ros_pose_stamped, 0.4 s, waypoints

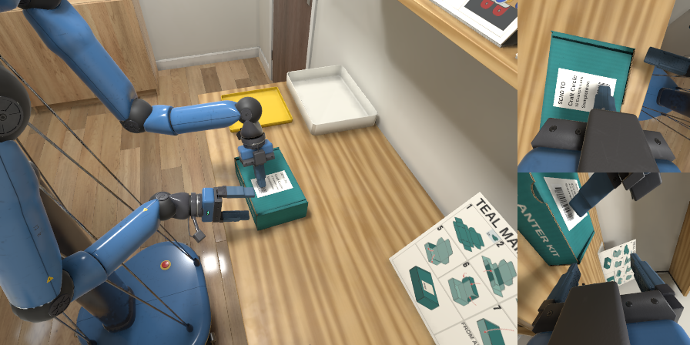R 432 -110 139, 97 -14 -18, 17 -3 98, 94. L 500 -19 107, 3 -40 -91, -100 -4 -2, 0. Base. Camera 323 -628 867, 18 64 -75, 96 -28 -2
right_pose: {position: {x: 0.4319, y: -0.1103, z: 0.1393}, orientation: {x: 0.581, y: 0.501, z: 0.421, w: 0.485}}
right_gripper: {position: 0.0940}
left_pose: {position: {x: 0.4996, y: -0.0189, z: 0.1066}, orientation: {x: 0.705, y: -0.679, z: 0.155, w: 0.136}}
left_gripper: {position: 0.0000}
base: {forward: 0.0000, left: 0.0000, turn_left: 0.000}

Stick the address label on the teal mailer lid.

right_pose: {position: {x: 0.4323, y: -0.1103, z: 0.1389}, orientation: {x: 0.581, y: 0.501, z: 0.420, w: 0.485}}
left_pose: {position: {x: 0.4953, y: -0.0192, z: 0.0944}, orientation: {x: 0.704, y: -0.679, z: 0.155, w: 0.137}}
left_gripper: {position: 0.0005}
base: {forward: -0.0001, left: 0.0001, turn_left: 0.000}
